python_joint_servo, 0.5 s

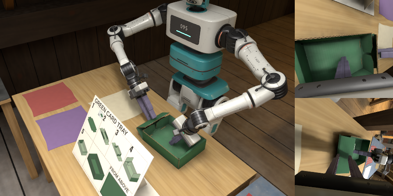R joints 72 24 -94 93 -86 41 -123, 429 100 77, -3 68 -73, -4 73 68, 36. L joints 76 67 -105 99 -70 48 21, 420 251 16, 3 -50 -87, 5 -87 50, 0. Torso joints 394. Base. Camera 1053 871 920, -50 -64 -59, -79 62 0
right.servo_j([1.251, 0.414, -1.643, 1.623, -1.492, 0.713, -2.154])
right.gripper.move(0.036)
left.servo_j([1.319, 1.161, -1.834, 1.724, -1.216, 0.834, 0.360])
left.gripper.move(0.000)
torso.move(0.394)
base.move(0.000, 0.000, 0.000)

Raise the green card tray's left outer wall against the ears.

right.servo_j([1.094, 0.523, -1.561, 1.590, -1.343, 0.669, -2.459])
left.servo_j([1.297, 1.140, -1.842, 1.707, -1.214, 0.815, 0.350])
